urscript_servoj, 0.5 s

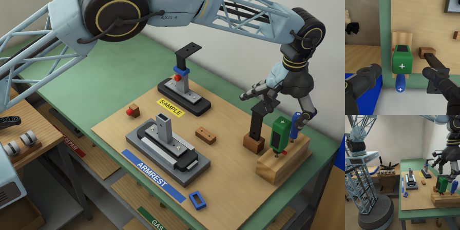R joints 27 55 13 64 -12 62 -112, 863 -294 1084, 0 0 -100, -14 99 0, 74, tips 0 -50 176, 30 125 157, 0 47 178, -30 125 157. Torso joints 652. Camera 186 -782 1872, 38 61 -70, 81 -58 -6
servoj([0.4635, 0.9646, 0.2214, 1.1208, -0.2050, 1.0808, -1.9477])
rq_move(131)
set_thumb([0.000, -0.050, 0.176])
set_index([0.030, 0.125, 0.157])
set_middle([0.000, 0.047, 0.178])
set_ring([-0.030, 0.125, 0.157])
set_torso([0.652])

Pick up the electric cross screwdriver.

servoj([0.4649, 1.0120, 0.2178, 1.1358, -0.2152, 1.0212, -1.9506])
rq_move(190)
set_thumb([0.000, -0.032, 0.176])
set_middle([0.000, 0.028, 0.178])
